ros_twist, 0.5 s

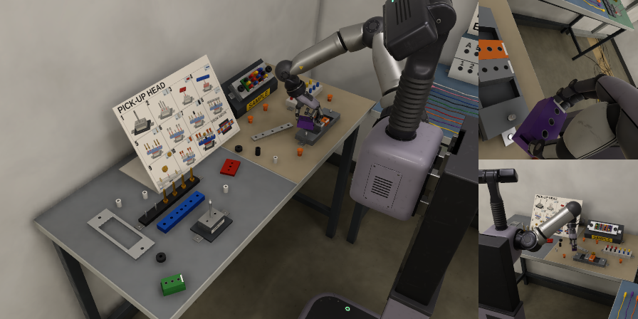R 397 -297 957, 6 3 -100, -93 -35 -7, 47, tips 13 10 104, 20 69 105, 5 69 105, -8 36 46. Base. Camera -60 872 1833, 40 -64 -65, -85 -53 0

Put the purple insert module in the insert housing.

twist: {linear: {x: -0.018, y: -0.228, z: -0.007}, angular: {x: 0.00, y: -0.05, z: -0.64}}
gripper: {position: 0.032}
thumb: {thumb_x: 0.000, thumb_y: 0.000, thumb_z: 0.000}
index: {index_x: 0.000, index_y: 0.000, index_z: 0.000}
middle: {middle_x: 0.000, middle_y: 0.000, middle_z: 0.000}
ring: {ring_x: 0.000, ring_y: 0.000, ring_z: 0.000}
cmd_vel: {linear: {x: 0.000, y: 0.000}, angular: {z: 0.000}}
